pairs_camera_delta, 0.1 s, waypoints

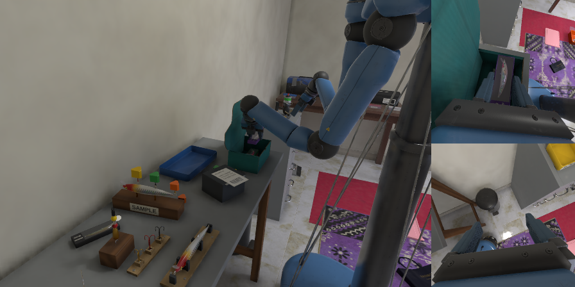R 463 -183 1582, -36 69 63, 62 -33 71, 94. L 182 -37 1268, 22 51 83, 92 18 -35, 39. Base. Camera 1402, 4 -93 -38

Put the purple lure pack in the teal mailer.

R: position x=+0 y=+0 z=+0 rotation rx=+0.0 ry=+0.0 rz=+0.1 | L: position x=-2 y=+5 z=+2 rotation rx=+0.2 ry=-0.1 rz=-0.1 grip=-1 | base forward=+1 left=+0 turn_left=+0.0
